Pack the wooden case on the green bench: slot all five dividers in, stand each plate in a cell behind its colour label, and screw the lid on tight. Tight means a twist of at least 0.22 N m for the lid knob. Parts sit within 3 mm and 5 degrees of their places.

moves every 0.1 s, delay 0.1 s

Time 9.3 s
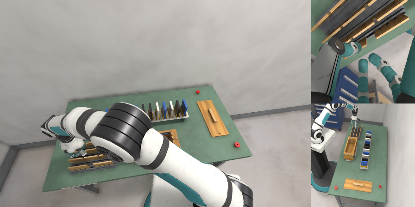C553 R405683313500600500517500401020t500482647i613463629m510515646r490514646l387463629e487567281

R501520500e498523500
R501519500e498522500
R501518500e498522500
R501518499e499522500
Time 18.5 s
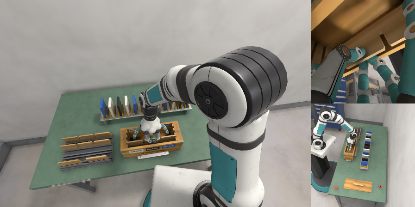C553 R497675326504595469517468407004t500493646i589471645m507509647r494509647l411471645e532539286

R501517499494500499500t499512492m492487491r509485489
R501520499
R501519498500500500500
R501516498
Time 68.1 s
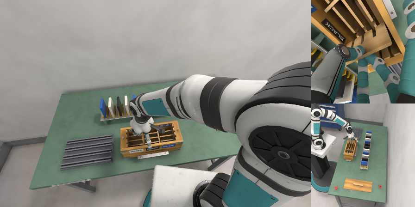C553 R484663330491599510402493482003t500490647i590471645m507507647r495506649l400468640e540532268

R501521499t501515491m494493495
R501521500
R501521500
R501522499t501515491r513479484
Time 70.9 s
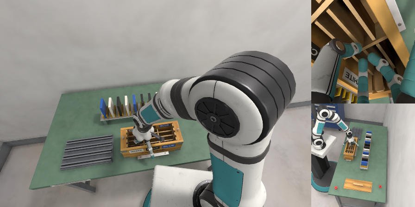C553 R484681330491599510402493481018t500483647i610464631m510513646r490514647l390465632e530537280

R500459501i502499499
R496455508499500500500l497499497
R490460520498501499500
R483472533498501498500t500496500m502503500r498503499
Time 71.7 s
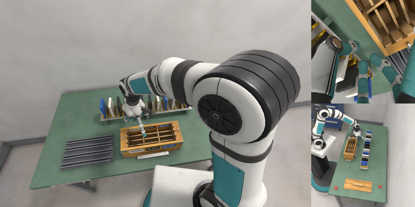C553 R473657351495600506402496482026t500479646i613463629m512517646r487517646l388464630e532537280

R477493544498500498500
R476493544498500498500
R476494544498501498500
R480495538
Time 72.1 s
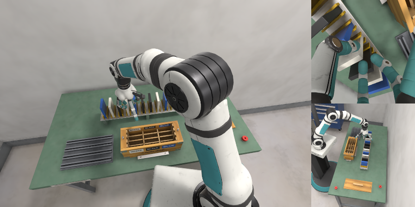C553 R462655370499600501402499482028t500478646i613463629m513518646r487518646l388464630e521546295

R486495527499500500500
R493496515500500500500
R498498505
hold
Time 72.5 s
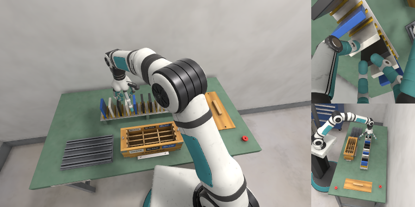C553 R457654381500600500401500483028t500478646i613463629m513518646r487518646l388464630e515556304

hold
hold
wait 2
R500498498
hold
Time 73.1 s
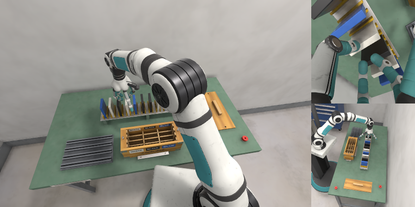C553 R456654381500600500401500483028t500478646i613463629m513518646r487518646l388464630e515556304

hold
hold
R502506499
R502513499
R501516499
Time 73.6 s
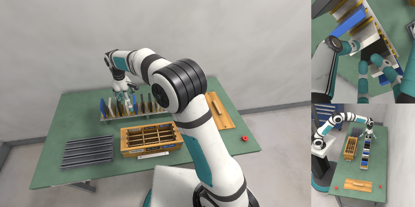C553 R456655381500600500401500483028t500478646i613463629m513518646r487518646l388464630e515556304

R501514499t500502500m499499500r501499500l499499499
R501509498t500505500m497496500r502497500
R501503498
R501500499t500505500m497496500r503497500
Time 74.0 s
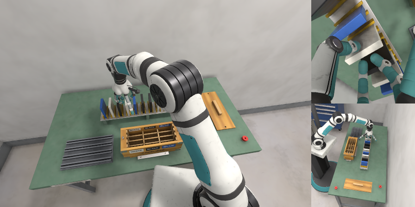C553 R457661381500600500401500483027t500479646i613463629m513517646r487517646l388464630e514558306

Rt500505500m497496500r503497500
R501499499t500505500m497496500r503497500
Rt500503500m497496500r502496500
Rt500499499m500500499r503496500
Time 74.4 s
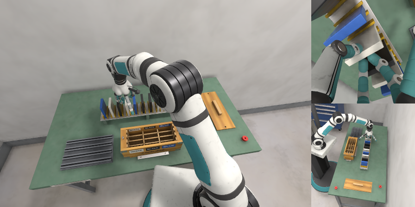C553 R457661381500600500401500483016t500485647i613463629m509513647r491514647l387463629e514558306

Rt500504498m498496498r501498499
Rt500511494i497501503m495493495r504495496l502501502
Rt500517491i494502505m493489493r506491493l505502505
R501497499t500516490i494502505m492488492r506490492l507503506
R501490499t500515491i494502505r506489493l507502506
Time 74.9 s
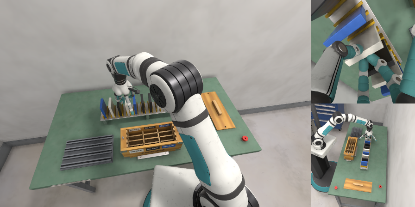C553 R457661381500600500401500483012t500487646i610464631m508512647r492512646l389464631e514558306

R501481497500501500500i494502505l506502505
R503473486500505500500i494502505m494487493l506502505
R505469473500511500500i494502504
R507471462500517500500i495502503m494487492
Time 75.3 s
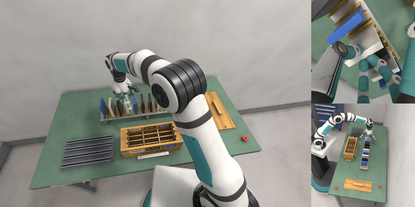C553 R457655378500600500401500486011t500487646i603466638m507512646r493512646l396466637e516554302

R509477458500521500500
R509484462499524500500i495502503r505489493l501500501
R510489470499526500500i494502503
R510494477499527499500
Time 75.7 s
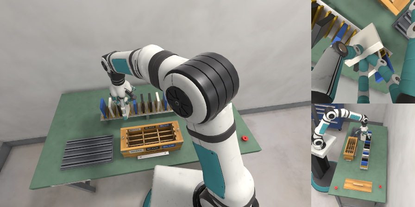C553 R460645362500600500401500517011t500487646i598468641m507512646r493512646l400467640e522544290

R510497481499527499500i495501502
R510498482500527500500i496501502m495487493
R510497482500527500500
R510497482500527500500
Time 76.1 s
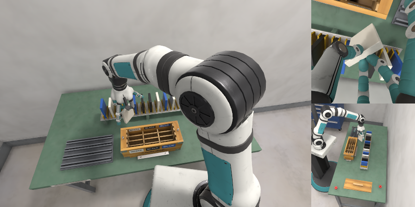C553 R464644354500600500414500551011t500487646i592470644m507512646r493512646l402468641e527539284

R510498483500527500500
R510497483499527500500
R510497482499527499500
R510498482500527499500
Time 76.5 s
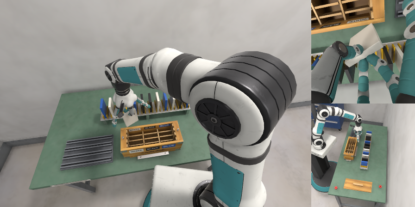C553 R468643346500600500446500584011t500487646i589471645m508512647r493512646l402468641e531536279

R510499483500525500500
R507503488500518500500m495486492r504489494
R504506493500511500500
R502505497
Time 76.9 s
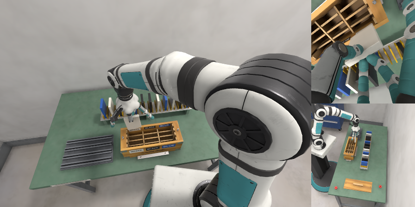C553 R472644340501600500479501598011t500487646i589471645m508512647r493512646l402468641e534534275

hold
R502499499500500500500
hold
hold
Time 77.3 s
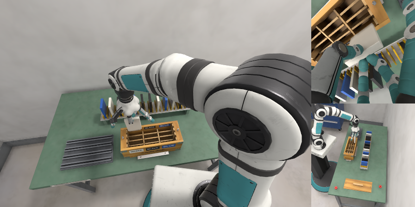C553 R472645339501600499483501599011t500487646i589471645m508511647r493512646l402468641e534534274

R501500500500501501500
R501501500499501502500
R501501499499501502500
R501503499499501502500
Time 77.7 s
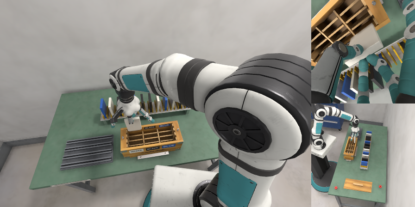C553 R472646339499600499484501599011t500487646i589471645m508511647r493512646l402468641e534534275

R501510499
R501519499
R501531500m496486492r503488494
R501540499
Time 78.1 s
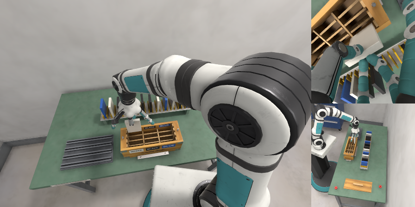C553 R472651339498600498485502599011t500487646i589471645m508511647r493512646l402468641e533535277

R501540499501497500500
R501533499501495501500
R502522499
R501511499500499500500
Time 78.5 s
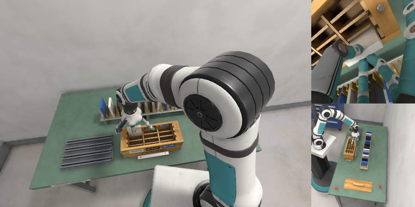C553 R472668339498600498481502598011t500487646i589471645m508511646r492511646l402468641e527539283

R501503499
hold
hold
hold
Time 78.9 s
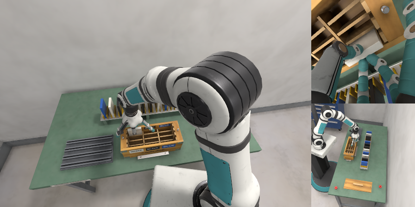C553 R473672339498600498480502598011t500487646i589471645m508511646r492511646l402468641e525540285

Rt500508496m498493496r501494497l499500500
Rt500501500m500499500r500499500
Rt500499500m500501500r500501500
Rm501501500r499501500
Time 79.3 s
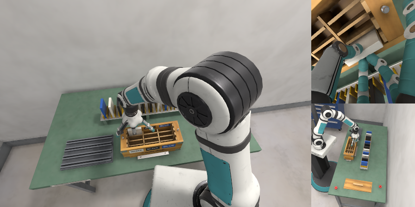C553 R473671339498600498480502598013t500485647i589471645m508512647r492512646l402468641e525540285

Rt500500499l501500501
R501499499t500498500i504499498m502502500r498502500l498499499
Rt500495500i513496493m503504500r497504500l492497494
Ri513496492l490497492
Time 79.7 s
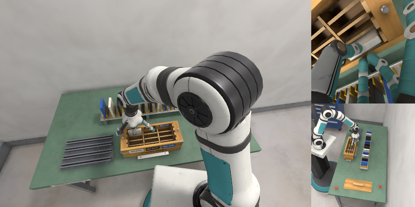C553 R473671339498600498480502598016t500484647i591470644m509513647r491513646l400467640e525540285

Ri513496492
Ri511496491r499501501l496499497
Ri510497492l496499497
hold
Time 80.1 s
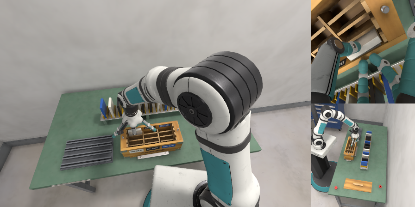C553 R473671339498600498480502598023t500481647i607465635m511516647r489516646l394466635e525540285

Ri505499495l496499496
hold
Ri504499496l496499496
R501494499i502499498l498499498
R500485500500499500500
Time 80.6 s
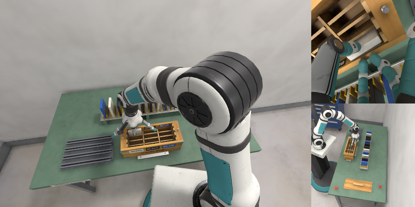C553 R473671339498600498480502598024t500481647i609465633m511516647r489516647l393465634e525540285

R500476505501494500500
R500468512501487500500i504499496
R499471519500480500500t500497500m502502500r498501500
R499483525500475500500
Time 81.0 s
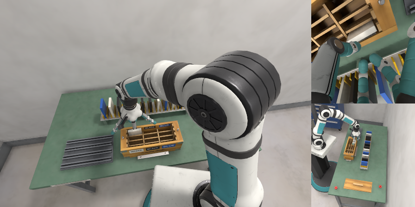C553 R472660343498600498467501594024t500480647i609465633m511516647r489516647l393465635e528538282

R498493527501472500500t500498500
R498496527501472500500
R499496526501472500500r500501500
R499496526501472500500
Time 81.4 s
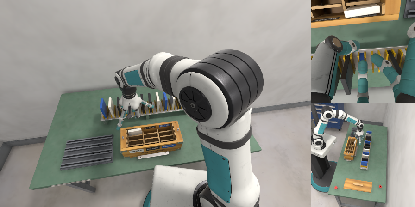C553 R471657355499600498431501573028t500478647i609465632m513518647r487517647l393465635e527541287

R499496527501472500500
R498495527501472500500
R498495526501472500500
R499496526501472500500
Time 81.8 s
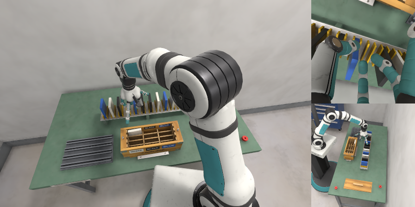C553 R470655367500600499407500537029t500478647i609465632m513518647r487518647l393465635e524545294

R499496526501473500500
R498496526501473500500
R499496523501476500500
R500497516501482500500
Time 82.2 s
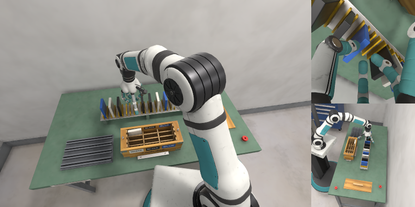C553 R469654378500600499400500501029t500478647i609465632m513518647r487518647l393465635e521550301

R500497509501490500500
R500498502501496500500
hold
hold
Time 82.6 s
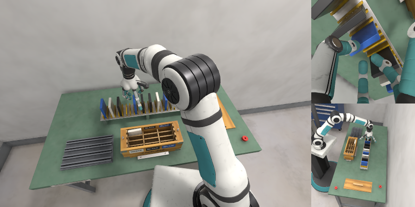C553 R468654383501600500401501483029t500478647i609465632m513518647r487518647l393465635e520553304

hold
R501506499
R501513499500500501500
R501515499
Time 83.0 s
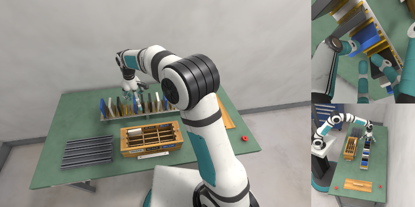C553 R468656383500600500401500483029t500478647i609465632m513518647r487518647l393465635e520553304

R501513499t500502500m499499500r501498500l494498495
R501509498t500505500m497496500r503496500
R501504498t500505500r503496500
Rt500505500m497496500r503495500
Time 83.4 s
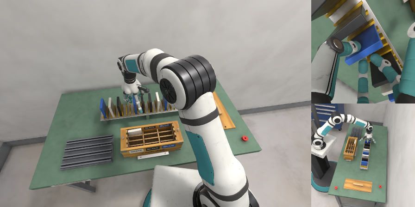C553 R468661383500600500401500483024t500481647i609465632m512516647r488516647l390464632e520554305

Rt500505500m497496500r504495500
Rt500505500m497496500r504495500
Rm497495500
Rt500502499m499498499r502498499
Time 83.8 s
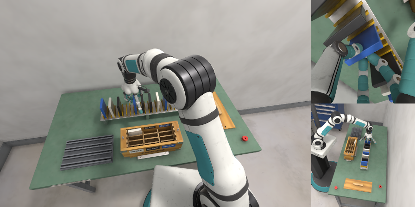C553 R468661383500600500401500483014t500485648i609465632m509513647r491512648l389464631e519554305

Rt500507496i502499498m497495497r504494496l499500499
Rt500513492i499500500m494491493r507489492l502501502
Rt500517490i496501503m492488492r508487491l505502505
R501497499i495502504l507502506
R501490499i496501503l507502506
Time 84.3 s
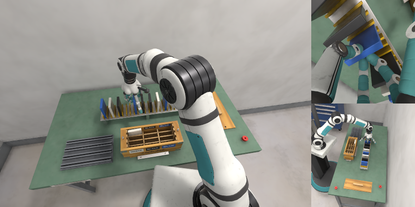C553 R468661382500600500401500483011t500486647i606466635m508511646r493511647l391465633e519554305

R501481497500501500500i498500501r507487492l506502504
R503473486500506500500i499500500l504501503
R505469474500512500500l504501502
R508471463500517500500l505502503
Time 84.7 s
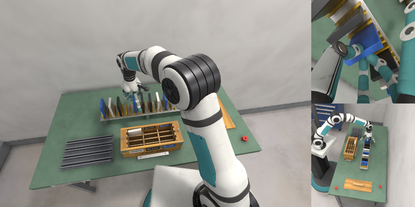C553 R469655380500600500401500487011t500486647i598468641m508511646r493511647l399467639e521551302

R511477458500521500500l503501502
R518484463499524500500i504499497m494489493l505502503
R525489472499526500500
R530494480499527500500
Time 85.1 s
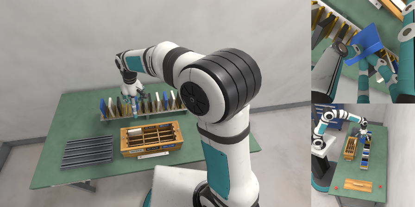C553 R474645365500600500402499517011t500486647i595469643m508511646r493511647l403468642e529541289

R532497484499527499500
R533498486499527499500r506487492l502501501
R533498486500527500500
R533497486500527500500
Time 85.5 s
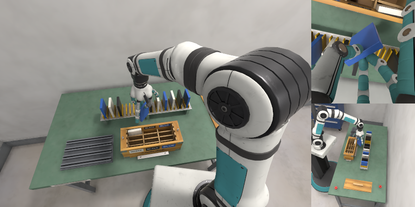C553 R487644357500600500417500556011t500486647i595469643m508511646r493511647l407470643e536536280

R533497485499527499500l502500501
R533498486499527499500
R533498486500526499500
R533497486500526500500
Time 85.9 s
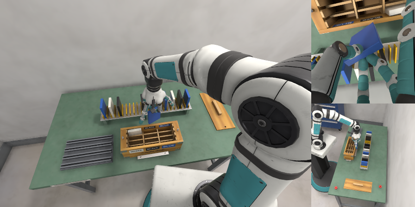C553 R499643352500600499442501582011t500486647i595469643m508511646r493511647l408470644e543532273

R531498487500525500500
R523503490500519499500m495488493r505486492
R513507494500511499500
R506505497
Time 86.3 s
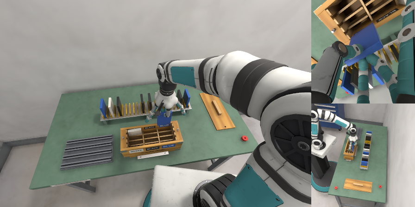C553 R513643347500600500477500597011t500486647i595469643m508511646r493511647l409470645e548531266

hold
R501499499500500500500
hold
hold
R501501500499499500500
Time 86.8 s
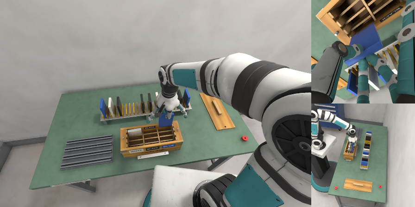C553 R515645346500600499483501599011t500486647i595469643m508511646r493511647l409470645e548531265

R501504500498499500500
R501511500
R501519500
R501531499
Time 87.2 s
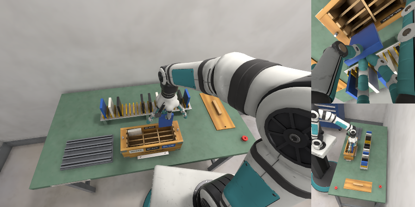C553 R515648347500600498482502598011t500486647i595469643m508511646r493511647l409470645e547531268

R501540499501499500500
R501541499501497500500
R501535499500495500500
R501522499
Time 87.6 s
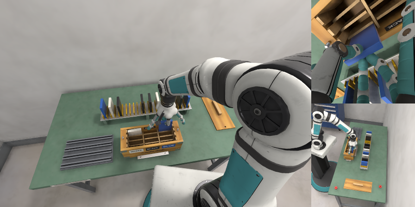C553 R515664346501600498481502598011t500486647i595469643m508511646r493511647l409470645e543534278

R501511499
R501503499
hold
hold
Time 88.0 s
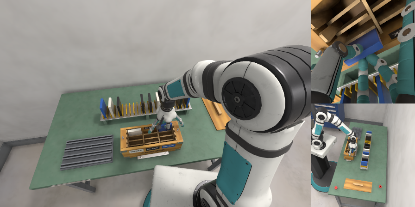C553 R515671347501600498478503597011t500486647i595469643m508511646r493511647l409470645e541535283

Rt500513493i504499498m497491495r504490494
Rt500504498i501500499m499497498r501496498
Rt500499500i499500500m500501500r500501500
Ri499500501
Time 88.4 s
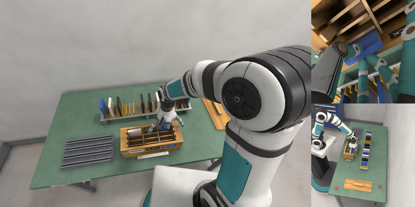C553 R515671347501600498478502597012t500485647i596469643m508511646r492511647l409470645e541535283

Rt500500499m501501500r499501500
Rt500500499
Rt500496500i508497494m503503500r496504500l489497494
Rt500495500i509497494m503504500l487496492
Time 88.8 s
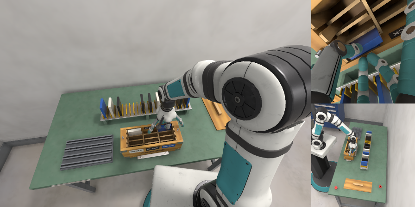C553 R515671347501600498478502597014t500485647i596469643m508512646r492512647l409470645e541535282

Ri513496490l488496492
Rl489496491
Ri508498493l489496491
Ri505498495
